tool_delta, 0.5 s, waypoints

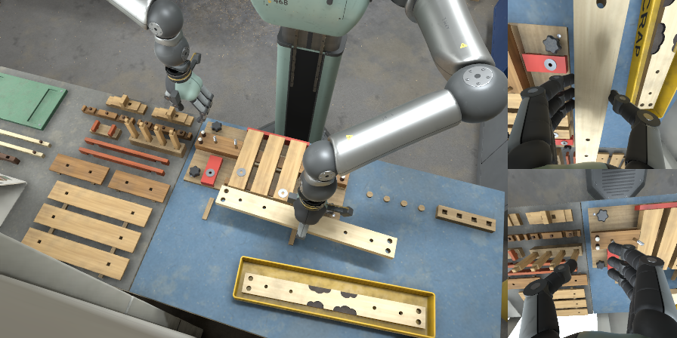R -199 880 624, 1 100 1, 96 -1 -29, 47, tips 0 -33 144, 23 32 147, 0 32 146, -23 32 147. L 103 951 323, -2 100 0, -31 -1 -95, 46, tips 0 32 145, 23 -32 147, 0 -32 146, -23 -32 146. Base. Camera 1064, -3 90 44, 100 3 0

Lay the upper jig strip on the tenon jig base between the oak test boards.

R501499500500500500501t500500500i500500500m500500500r500500500 L374343486500502498485t500473491i500514497m500514497r500515497 B500500500
